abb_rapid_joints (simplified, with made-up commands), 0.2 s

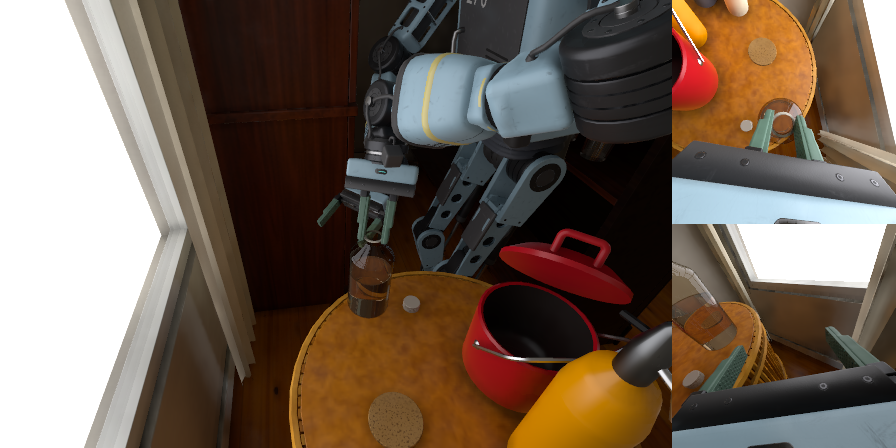R joints 49 -3 -112 58 -50 -40 122, 404 161 734, 69 63 -35, 66 -75 -3, 110. L joints 78 53 -104 116 46 -90 138, 378 336 869, 18 43 -89, 91 -41 -1, 29. Torso joints 515. Camera 507 774 1259, -11 -77 -63, -99 14 0
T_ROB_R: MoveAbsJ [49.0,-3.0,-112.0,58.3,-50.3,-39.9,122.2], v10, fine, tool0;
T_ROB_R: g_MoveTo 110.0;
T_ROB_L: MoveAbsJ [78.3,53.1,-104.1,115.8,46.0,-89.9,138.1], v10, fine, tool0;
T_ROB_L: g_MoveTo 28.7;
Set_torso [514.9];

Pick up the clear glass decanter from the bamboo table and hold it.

T_ROB_R: MoveAbsJ [47.9,-2.1,-113.5,61.8,-61.6,-44.5,127.4], v300, fine, tool0;
T_ROB_L: MoveAbsJ [79.5,48.0,-105.5,116.7,44.4,-90.1,135.0], v300, fine, tool0;
T_ROB_L: g_MoveTo 0.0;
Set_torso [515.8];
